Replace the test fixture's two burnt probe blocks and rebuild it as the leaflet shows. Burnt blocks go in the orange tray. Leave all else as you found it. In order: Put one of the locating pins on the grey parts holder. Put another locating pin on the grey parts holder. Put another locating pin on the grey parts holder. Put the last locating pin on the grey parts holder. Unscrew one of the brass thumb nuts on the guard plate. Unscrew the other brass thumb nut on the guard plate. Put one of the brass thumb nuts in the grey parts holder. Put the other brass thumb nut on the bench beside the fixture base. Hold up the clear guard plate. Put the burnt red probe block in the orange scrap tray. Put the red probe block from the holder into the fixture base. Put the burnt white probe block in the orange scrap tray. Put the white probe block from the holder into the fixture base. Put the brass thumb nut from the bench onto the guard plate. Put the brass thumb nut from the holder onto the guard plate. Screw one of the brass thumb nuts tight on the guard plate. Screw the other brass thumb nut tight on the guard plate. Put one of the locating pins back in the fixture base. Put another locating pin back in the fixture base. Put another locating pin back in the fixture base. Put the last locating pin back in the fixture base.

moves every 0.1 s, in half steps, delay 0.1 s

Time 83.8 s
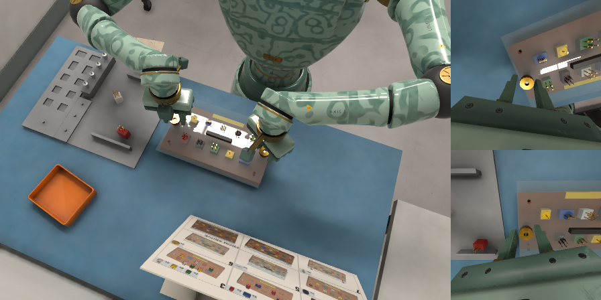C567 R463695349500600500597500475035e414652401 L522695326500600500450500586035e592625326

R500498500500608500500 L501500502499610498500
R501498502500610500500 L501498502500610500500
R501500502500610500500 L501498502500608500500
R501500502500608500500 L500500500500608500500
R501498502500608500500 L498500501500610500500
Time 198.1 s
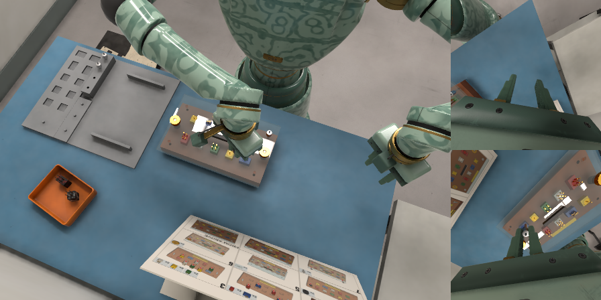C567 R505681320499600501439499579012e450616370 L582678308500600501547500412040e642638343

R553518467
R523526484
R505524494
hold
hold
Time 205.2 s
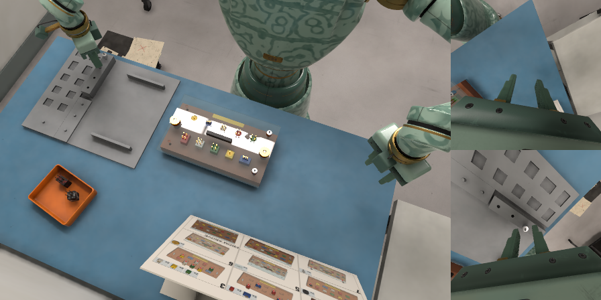C567 R404696397500600501453499588026e406637469 L582678308500600501547500412040e642638343

R500522500
R501512502
R501502502498500501500
hold
hold
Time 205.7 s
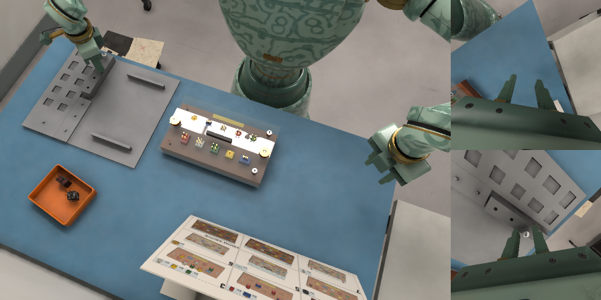C567 R404700397500600500453499588026e406637469 L582678308500600501547500412040e642638343

R498500501500500500474
hold
hold
hold
R500496500
R500482500
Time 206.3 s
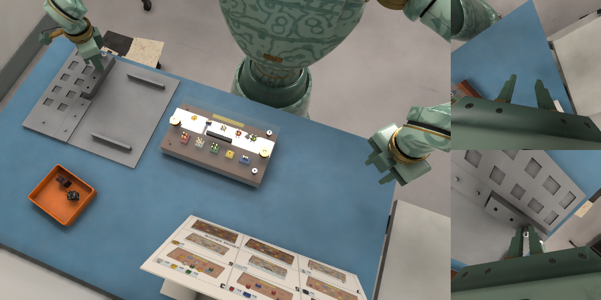C567 R403700397500600500452499588012e406637469 L582678308500600501547500412040e642638343

R501464502
R501450502
R505440497
R521434478
R539438458500496500500
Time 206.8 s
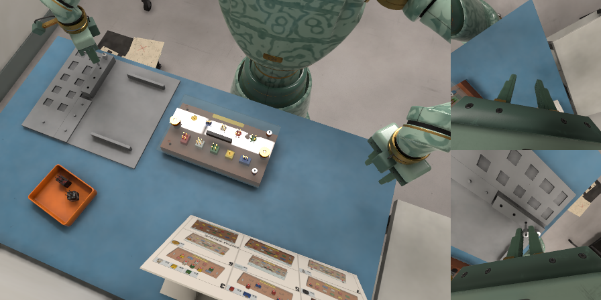C567 R404690397499600500453500588012e406636469 L582678308500600501547500412040e642638343

R556462441500494500500
R566486431500494497500
R570496426499494498500e485466410
R570500426499494498500e491462408
R570500426497494500500
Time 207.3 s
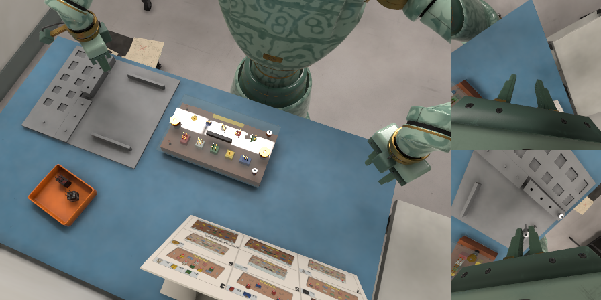C567 R419681380500600501449499586012e401629450 L582678308500600501547500412040e642637343

R570500426497494500500
R571498424499494498500
R571498424499494498500
R571500424497494500500
R570500426497494500500
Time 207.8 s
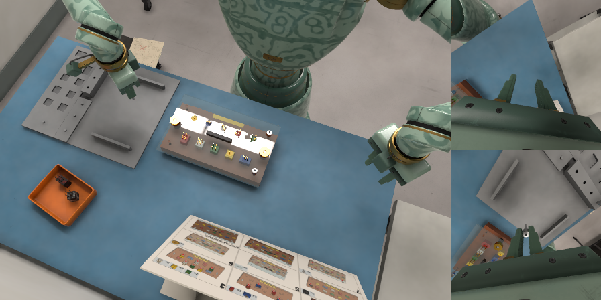C567 R437681359500600501444499583012e404621423 L582678308500600501547500412040e642638343

R570500426497492500500
R568502427497494500500
R561508437499494498500
R547514449
R527520469497498500500
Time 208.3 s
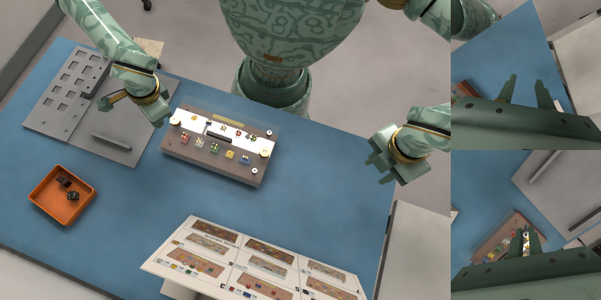C567 R456682340500600501439499579012e415618399 L582678308500600501547500412040e642638343

R509524489
R500516500
hold
hold
hold
